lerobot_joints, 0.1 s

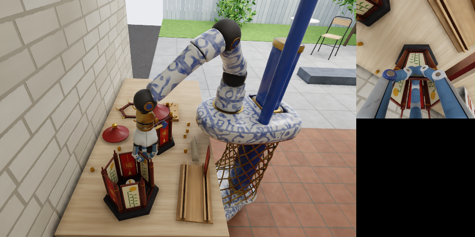R joints -54 42 -30 93 24 49 -79, 497 280 177, 6 1 -100, -9 100 0, 2, tips 0 -8 145, 5 2 145, -11 7 146. Torso joints 592. Base. Camera 485 822 765, -16 -79 -60, -99 17 4
{"j1.pos": -53.9, "j2.pos": 42.1, "j3.pos": -29.5, "j4.pos": 92.6, "j5.pos": 24.2, "j6.pos": 48.5, "j7.pos": -79.4, "grip.pos": 1, "thumb_x.pos": 0.0, "thumb_y.pos": -7.9, "thumb_z.pos": 145.4, "index_x.pos": 5.5, "index_y.pos": 1.9, "index_z.pos": 145.1, "middle_x.pos": -11.5, "middle_y.pos": 6.5, "middle_z.pos": 146.3, "t1.pos": 592.3, "forward.pos": 0.0, "left.pos": 0.0, "turn_left.pos": 0.0}

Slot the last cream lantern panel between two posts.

{"j1.pos": -52.9, "j2.pos": 42.3, "j3.pos": -28.0, "j4.pos": 92.5, "j5.pos": 23.2, "j6.pos": 48.2, "j7.pos": -83.2, "grip.pos": 0, "thumb_x.pos": 0.0, "thumb_y.pos": 0.4, "thumb_z.pos": 141.3, "index_x.pos": -5.6, "index_y.pos": -3.3, "index_z.pos": 138.0, "middle_x.pos": 1.9, "middle_y.pos": -1.1, "middle_z.pos": 138.8, "t1.pos": 592.0, "forward.pos": 0.2, "left.pos": 0.1, "turn_left.pos": 0.0}
